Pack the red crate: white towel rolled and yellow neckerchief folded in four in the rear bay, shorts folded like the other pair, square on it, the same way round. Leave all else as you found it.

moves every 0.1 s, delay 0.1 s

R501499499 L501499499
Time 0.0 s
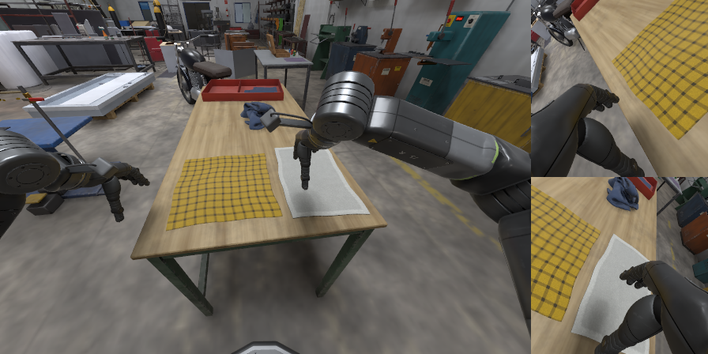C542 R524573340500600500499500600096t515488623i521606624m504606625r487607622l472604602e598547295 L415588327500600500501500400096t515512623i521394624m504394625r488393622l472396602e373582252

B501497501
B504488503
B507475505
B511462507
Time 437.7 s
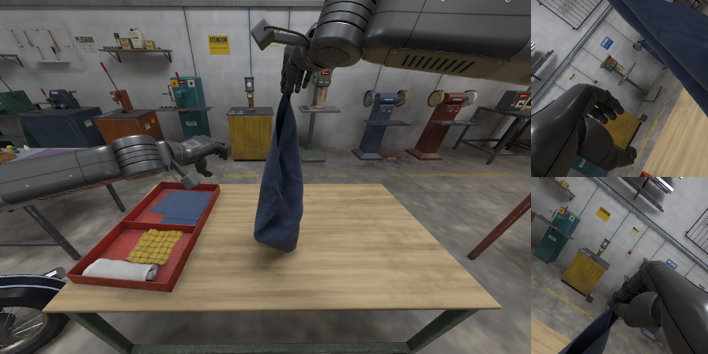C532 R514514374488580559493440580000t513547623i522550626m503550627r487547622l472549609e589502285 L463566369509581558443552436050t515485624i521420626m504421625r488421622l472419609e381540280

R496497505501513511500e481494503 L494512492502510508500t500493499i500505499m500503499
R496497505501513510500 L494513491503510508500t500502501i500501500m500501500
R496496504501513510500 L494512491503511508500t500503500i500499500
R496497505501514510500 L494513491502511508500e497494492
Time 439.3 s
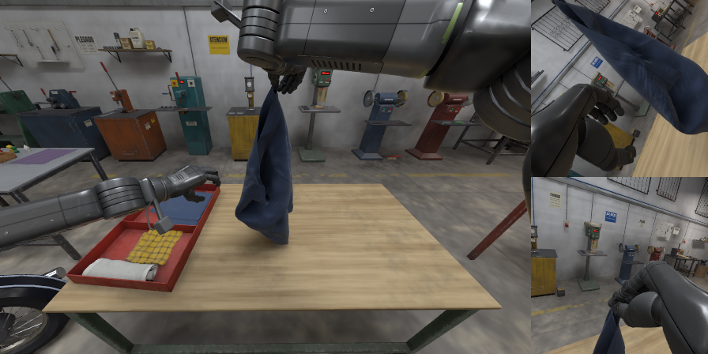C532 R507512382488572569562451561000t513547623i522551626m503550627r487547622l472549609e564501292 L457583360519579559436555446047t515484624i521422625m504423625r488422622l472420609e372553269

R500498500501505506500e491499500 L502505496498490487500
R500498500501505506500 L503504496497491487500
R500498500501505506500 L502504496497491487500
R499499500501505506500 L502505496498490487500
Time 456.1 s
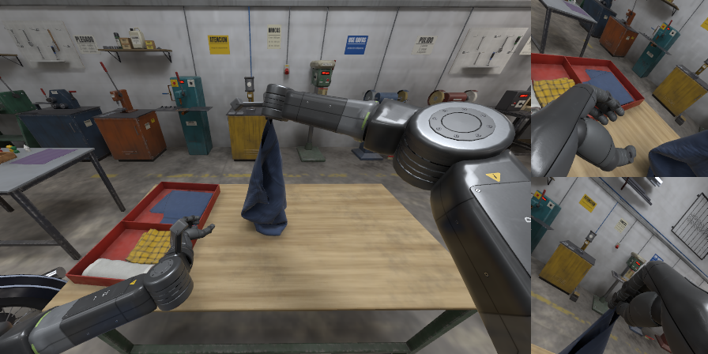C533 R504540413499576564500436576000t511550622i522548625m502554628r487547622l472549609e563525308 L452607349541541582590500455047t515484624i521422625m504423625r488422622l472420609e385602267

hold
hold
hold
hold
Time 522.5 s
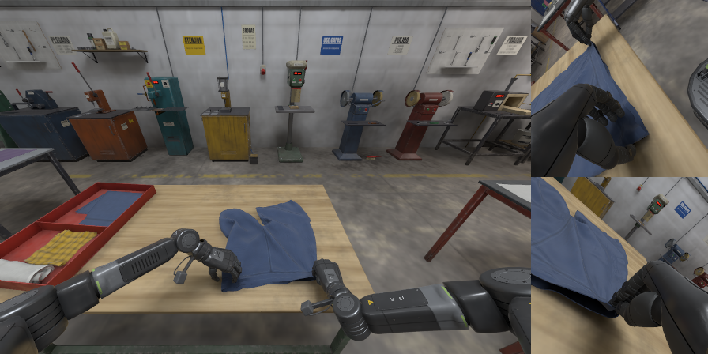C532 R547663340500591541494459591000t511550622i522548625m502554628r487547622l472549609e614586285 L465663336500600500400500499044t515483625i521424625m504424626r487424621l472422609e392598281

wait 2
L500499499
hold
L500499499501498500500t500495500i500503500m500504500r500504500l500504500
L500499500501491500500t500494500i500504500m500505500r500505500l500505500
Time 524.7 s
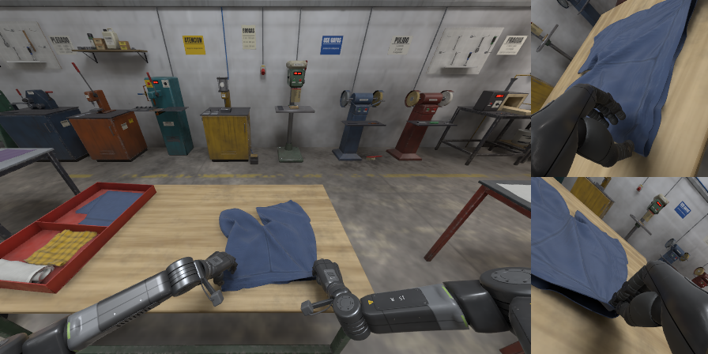C532 R547663341500591541494459591000t511550622i522548625m502554628r487547622l472549609e614586286 L466662338500599512445510417032t515477624i521430625m504429625r487429621l472427609e388608266

L500502500502482498500e510516491
L500503500502482498500
L500502501502483497500
L500503500502483497500
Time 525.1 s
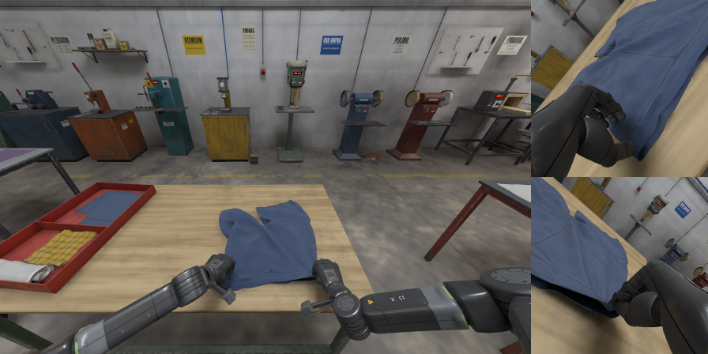C532 R547663341500591541494459591000t511550622i522548625m502554628r487547622l472549609e614586286 L465663339500599515468514406032t515477624i521430625m504429625r487429621l472427609e393615262

L500502500502483498500
L500502500502482498500
L500503501501484498500
L500507500500491499500
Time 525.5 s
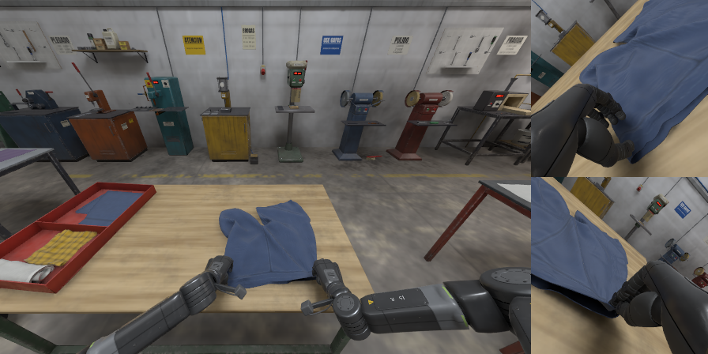C532 R547663341500591541494459591000t511550622i522548625m502554628r487547622l472549609e614586286 L465665339500599517493517402032t515477624i521430625m504429625r487429621l472427609e399622258

L499510500
L499511499
L498510499
L495505499
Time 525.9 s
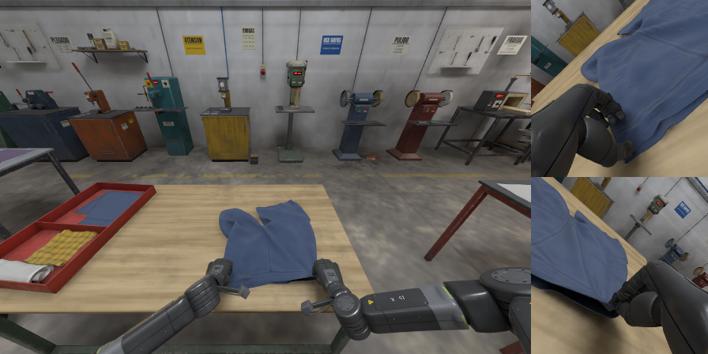C532 R547663341500591541494459591000t511550622i522548625m502554628r487547622l472549609e614586286 L465669339500599517498517401032t515477624i521430625m504429625r487429621l472427609e402624257

L491501500
L489500500
L489500500t499501500e491494499
L489500499e491494498
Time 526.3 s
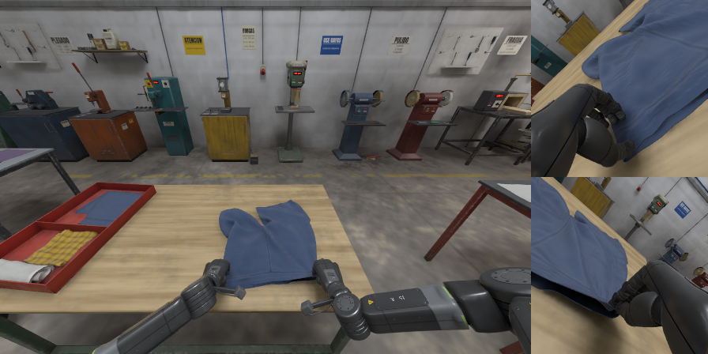C532 R547663341500591541494459591000t511550622i522548625m502554628r487547622l472549609e614586286 L463669339500599517497517401032t516476624i521430625m504429625r487429621l472427609e401624256

L489500499e491494498
L489500499t498501501
L489500500
Lt497502501
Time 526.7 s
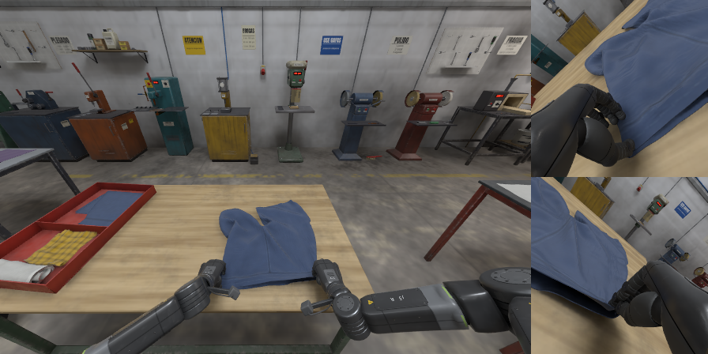C532 R547663341499591541494459591000t511550622i522548625m502554628r487547622l472549609e614586286 L458670339500599517498517401031t517476624i521430625m504429625r487429621l472427609e397621255

hold
Lt496502500
Lt496503500
Lt495503499
L500501499499503501500
L501501500497507501500
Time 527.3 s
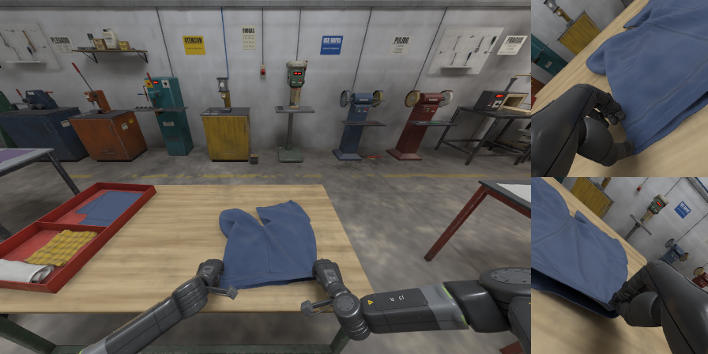C532 R547663341500591541494459591000t511550622i522548625m502554628r487547622l472549609e614586286 L457669339500599517498517401032t516477625i521430625m504429625r487429621l472427609e396621255

L502501501495510501500
L502501501495511501500
L502501501495512501500t499502501
L502501500494512501500t501497500i500501500m500502500r500506500l500506500
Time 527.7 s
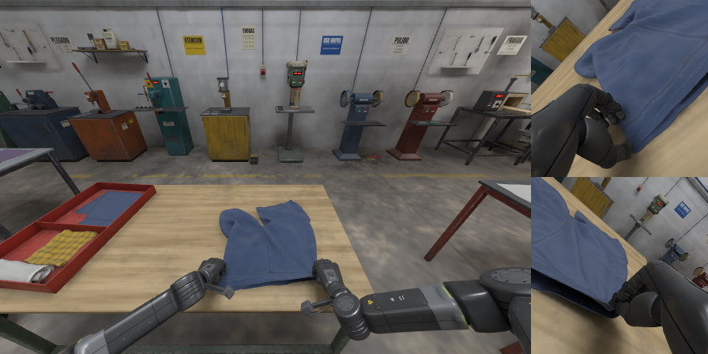C532 R547663341500591541494459591000t511550622i522548625m502554628r487547622l472549609e614586286 L458670339500599511484510402034t513478624i521430625m504429625r487429621l472427609e394618258

L502501500494511501500t502492499i500504499m500503499
L502501500495511501500m500503499r500505500l501505500
L502500501496508500500t501496500i500502500r500503500l501503500
Lt501500500m500501500
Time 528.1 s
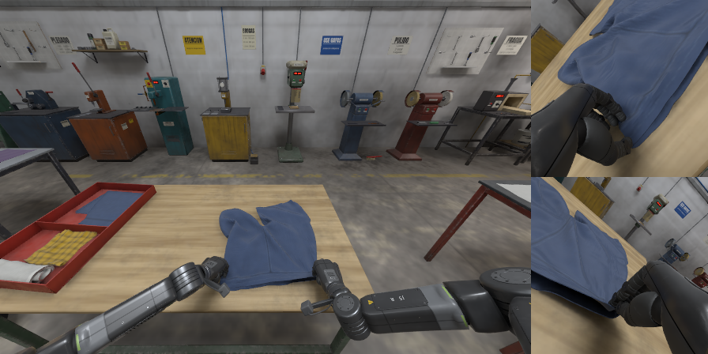C532 R547663341500591541494459591000t511550622i522548625m502554628r487547622l472549609e614586286 L459671339500600503469502405024t515471623i521433624m504432625r487435621l472433609e392614263

Lt500501500r500502500l500502500
Lt500501500
Lt500502500
Lt500496500i500503500m500502500l500501500
Lt501482495i500510498m500506499
Lt503468487i500517494m500510497r500501500
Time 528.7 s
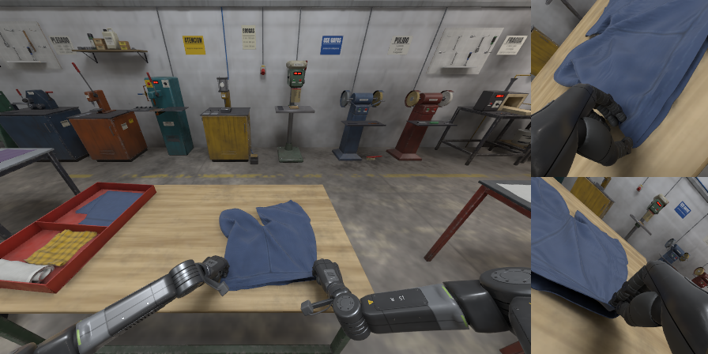C532 R547663341500591541494459591000t511550622i522548625m502554628r487547622l472549609e614586286 L459671339500600501467501406024t516472623i521434625m504433625r487437621l473435609e392613264

Lt504466482i499520492m500512496r500503500l500502500
Lt503476487i499516494m500509497r500504500l500504500
Li499518493
Lt504480489i499520492m501504499r500503500l500503500
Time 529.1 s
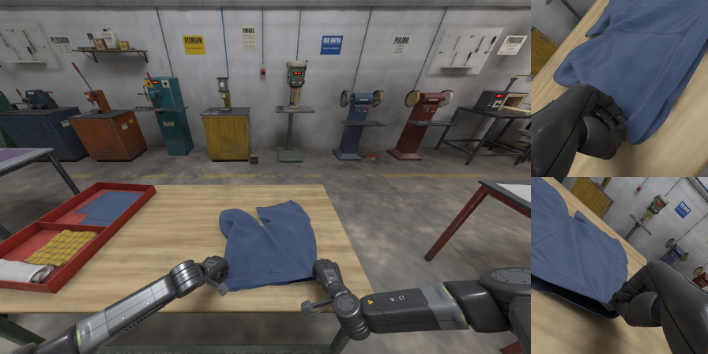C532 R547663341500591541494459591000t511550622i522548625m502554628r487547622l472549609e614586286 L459671339500600501467501406000t515453618i521440624m504444622r487439621l473437609e392613264

Lt505480489i499522492m501505499r500504500l500503500
Li500523491l500503500
Lt505479488i500524491m500505499r500503500l500503500
Lt504480488i496523490m500506498r500503500l500503500
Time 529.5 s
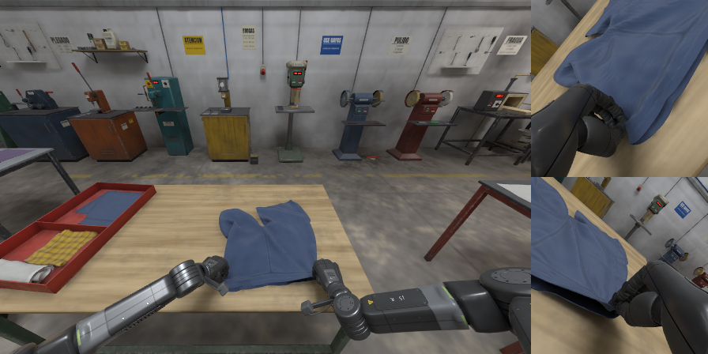C532 R547663341500591541494459591000t511550622i522548625m502554628r487547622l472549609e614586286 L459671339500600502467501406000t516448617i524440625m505447622r487444622l472442609e392613264

L500500499t503486492i492515494m500507498r500503500l500504500
Li497510496m500506498r500503500
Lt502524512i501489504m500496503r500501500l500501500
Lt503519512i502495504m501501502r500505500l500505500
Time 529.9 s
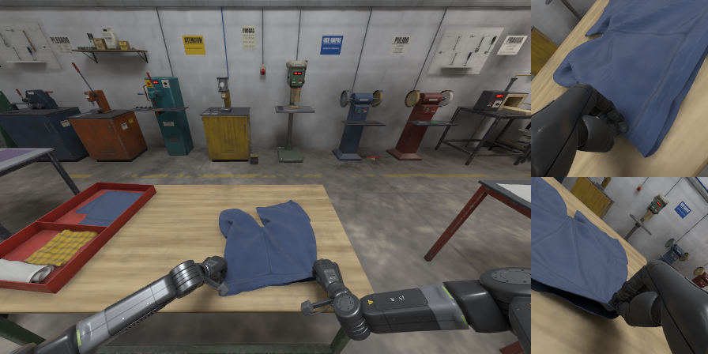C532 R547663341500591541494459591000t510550622i522548625m502554628r487547622l472549609e614586286 L459671339500600501467501406000t512438612i519452621m503449623r487448622l472446609e392613264

Lm501502502
Lt502516510i500500502m501504501
R500498499 Lt502514508i499503500m501504500
Li499505499m501504499
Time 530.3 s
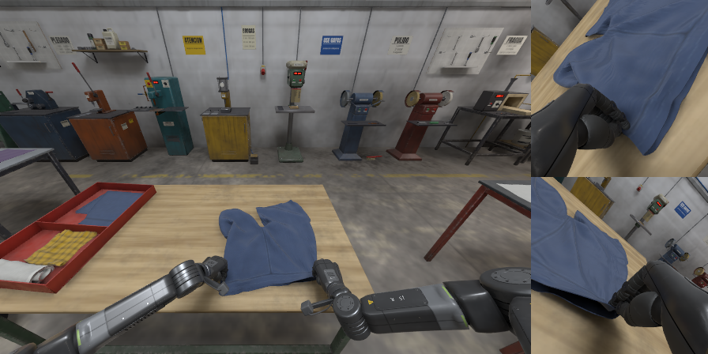C532 R547663341500591541494459591000t510550622i522548625m502554628r487547622l472549609e614586286 L459671339500600501467501406000t513441617i522448625m503450626r487453622l472451610e392613264

Lt501512506
Lt503504501i498509496m501507496
Lt504489493i497518492m502511494
Lt507477482i496525487m502515491
